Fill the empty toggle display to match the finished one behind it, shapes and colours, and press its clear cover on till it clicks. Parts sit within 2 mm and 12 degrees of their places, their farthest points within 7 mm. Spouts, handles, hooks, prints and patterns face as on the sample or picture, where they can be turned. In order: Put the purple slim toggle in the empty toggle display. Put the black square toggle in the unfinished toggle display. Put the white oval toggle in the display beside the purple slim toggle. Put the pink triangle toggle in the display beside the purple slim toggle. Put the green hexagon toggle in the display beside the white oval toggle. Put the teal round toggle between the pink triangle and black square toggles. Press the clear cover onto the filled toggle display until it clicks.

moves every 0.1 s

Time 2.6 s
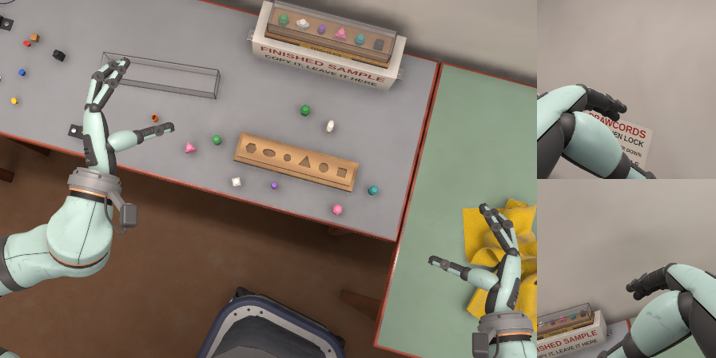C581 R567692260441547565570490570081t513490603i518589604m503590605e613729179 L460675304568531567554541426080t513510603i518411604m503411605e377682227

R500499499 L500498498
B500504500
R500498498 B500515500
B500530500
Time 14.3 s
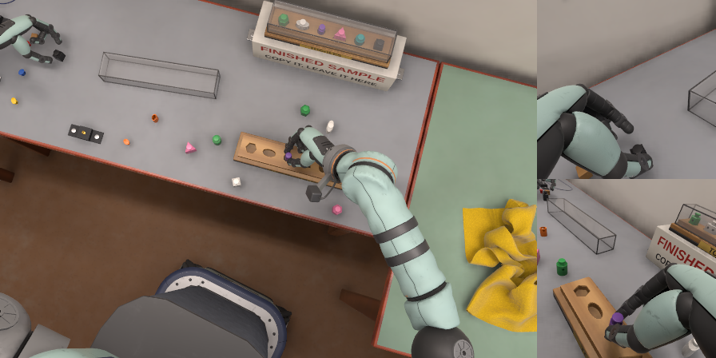C581 R510753300451586487475500597002t513528605i513548606m505537556e567718216 L395757353548585480462500408016t513481605i513440605m505463562e351690275

R500499499
L500497498
R500499498 L500496498
hold
R501499498 L501498498
L501498498
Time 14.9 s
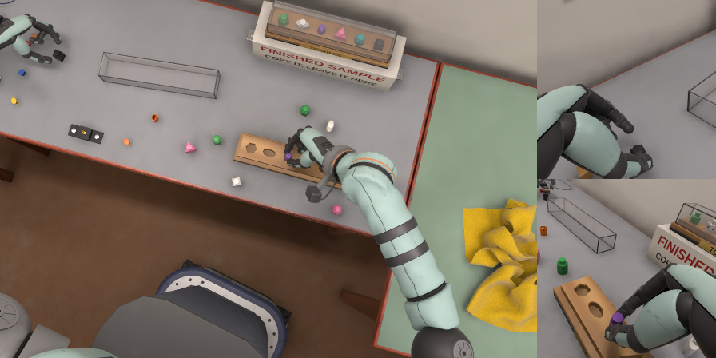C581 R510754300451586487475500597002t513528605i513548606m505537556e567718216 L395757353548585480462500408016t513481605i513440605m505463562e351689275

hold
R500500499501499501500 L500501498
R500502500502499502500 L500507498
R500503500502500502500 L500510498
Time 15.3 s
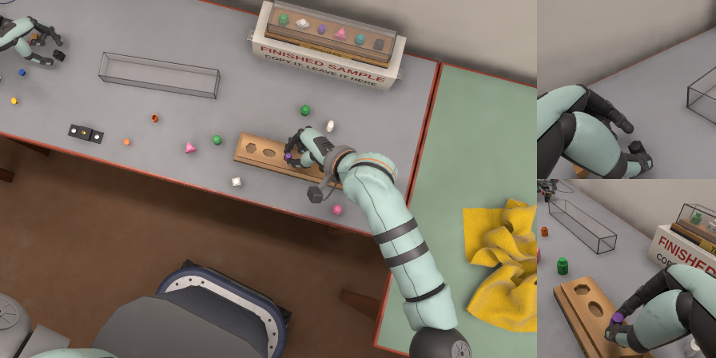C581 R510755301450586488474498596002t513528605i513548606m505537556e567719215 L395759352548585480462500408016t513481605i513440605m505463562e351691275

R500502500 L500509498
R500502499 L500506498
R500502498 L500502499
R500502498 L500499499
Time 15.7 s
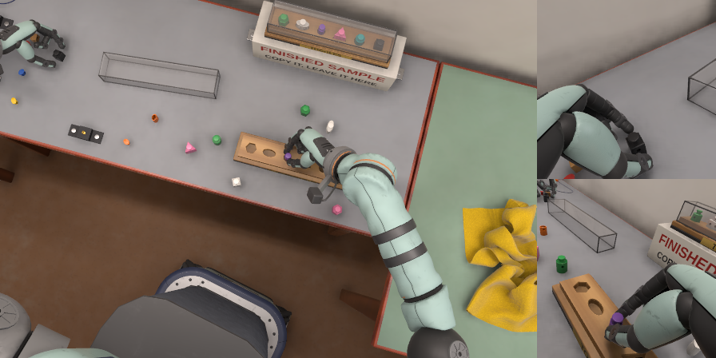C581 R510756301450586488474498597002t513528605i513548606m505537556e566721215 L394762352548585480462500408016t513481605i513440605m505463562e351693275

R500502499
R500502499
R500501499
hold
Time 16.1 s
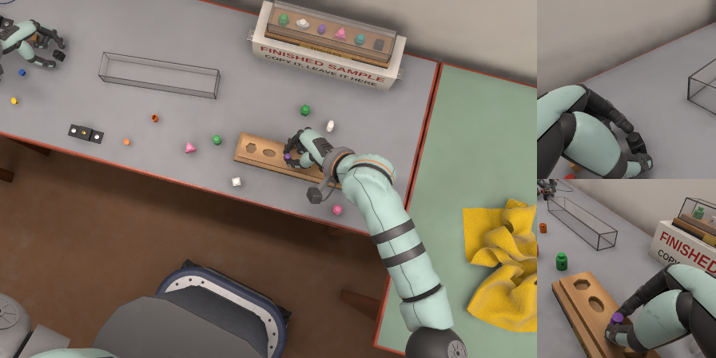C581 R510758301449585488474498597002t513528605i513548606m505537556e566721215 L394762352548585480462500408016t513481605i513440605m505463562e351693276

R501499498
hold
hold
Lt500499500
Rt501503499i501496499 L500499498t500493500i500505500
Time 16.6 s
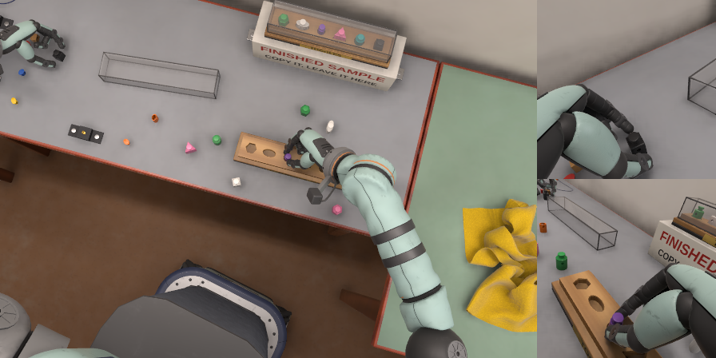C581 R510758301450586488474498597002t513528605i513548606m505537556e566721215 L394762352548585480462500408016t513481605i513440605m505463562e351693275

R500499499t500499500i500501500 Lt500489500i500511500
L501499499t500498499i500504500
Rt500498500i500502500 Lt500494499i500505499m500500499
Rt500498500i500502500 Lt500497500i500503500m500500501
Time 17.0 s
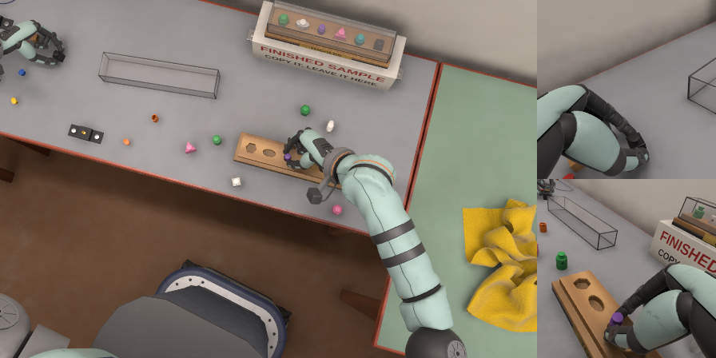C581 R510758301450586488474498597005t513526605i513550606m505537556e566722215 L394762352548585480462500408006t513474604i513447605m505463562e352693276

R500496499t500497500i499504500 Lt500497500i500504500
R500490498t500492500i499510500m500500502 Lt500501500i500501500m500500501
R501484498t500491500i499511499m500501503 L500497498t500497498i501505498m500500498
R501476499500499499500t500494500m500501503 L500491498t500494497i501506497
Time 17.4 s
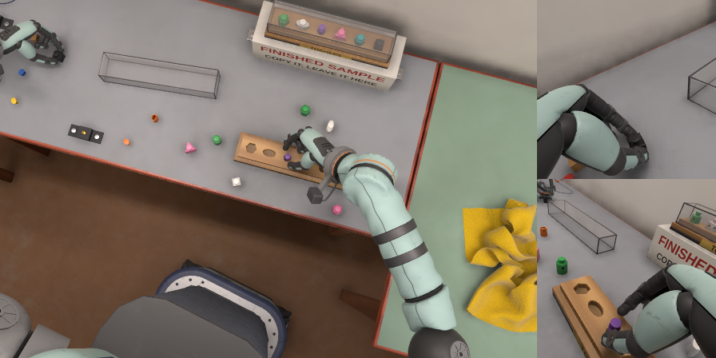C581 R510754301450586488474498597015t513520605i513558606m505537558e567720215 L394762352548585480462500408005t513474604i513449605m505463563e352693276

R502472499500498498500m500501503 L500482499m500500497
R506480499502495495500m500500502 L501469499t501492498i501506498m500500497
R511491499503491492500 L503462497
R516496499503489490500m500500501 L510471494m500500497
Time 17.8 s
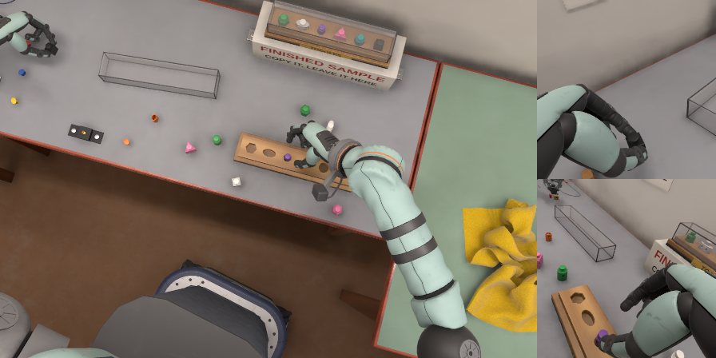C581 R513747301457589487466498594020t513517605i512562605m505537560e569714217 L395751352548585480462500408003t513472604i513449605m505463559e350685274

R519497499504488489500m500500501 L519485490500499500500
R521498499505487488500 L532494485
R521498499505487489500i500499500 L541497481500499499500i501507498m500500497
R517498499504490491500m500499501 L537497482
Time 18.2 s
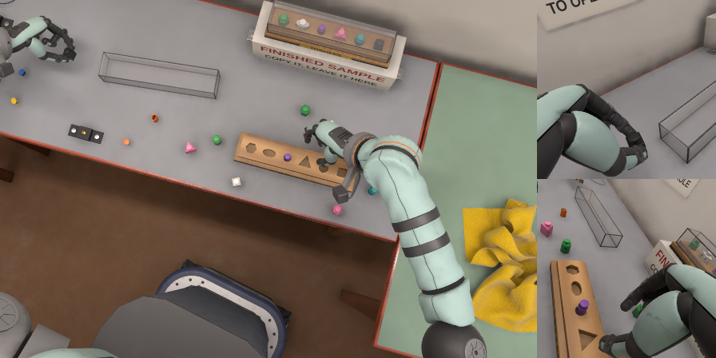C581 R522747301475596487449498586020t513517605i512562605m505537561e569711218 L408748347549585481463500407003t513472604i513449605m505463557e349680273

R512498499504493493500 L528498485
R510499499504494495500 L524498487m500500498
R510499498503494495500 L524499488500499500500
R510498498503494495500 L526499488
